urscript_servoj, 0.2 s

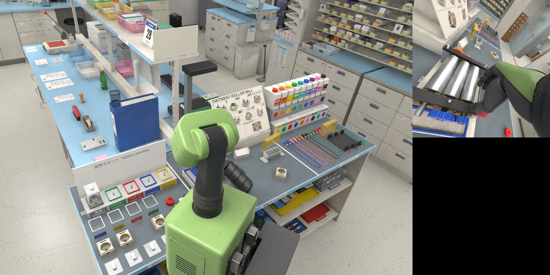R joints 32 44 34 -80 99, 387 -671 137, 2 0 -100, -60 -80 -1, 45, tips 17 13 125, 24 72 125, 6 73 126, -10 40 66. Torso joints 919. Base. Camera -155 406 1209, 38 -71 -58, -86 -51 5
servoj([0.5505, 0.7621, 0.5963, -1.3930, 1.7311])
rq_move(136)
set_thumb([0.017, 0.013, 0.125])
set_index([0.024, 0.072, 0.125])
set_middle([0.006, 0.073, 0.126])
set_ring([-0.010, 0.040, 0.066])
set_torso([0.919])
set_base([0.000, 0.000, 0.0000])

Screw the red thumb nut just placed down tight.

servoj([0.5133, 0.7685, 0.6378, -1.4650, 1.7410])
rq_move(157)
set_thumb([0.017, 0.021, 0.124])
set_base([0.000, 0.000, -0.0005])
